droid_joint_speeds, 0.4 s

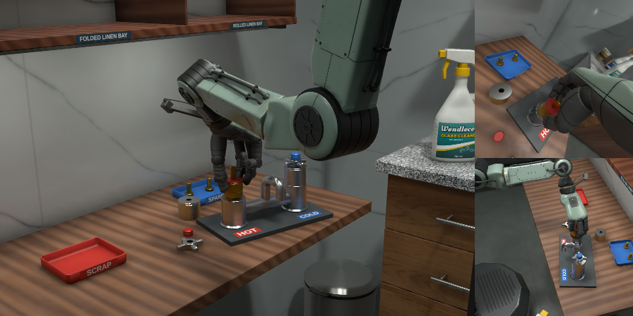R joints 24 6 93 -35 -86 71, 471 -296 115, 0 0 -100, -12 -99 0, 46, tips 20 23 148, 30 88 150, 8 89 150, -13 48 80. Torso joints 818. Camera -122 720 517, 48 -83 -29, -87 -49 -1

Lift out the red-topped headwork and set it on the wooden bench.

[-0.04, 0.43, -0.58, -0.02, -0.73, 1.25, 0.60, 0.000, 0.000, 0.000, 0.000, 0.000, 0.000, 0.000, 0.000, 0.000, 0.000, 0.000, 0.000, 0.000]
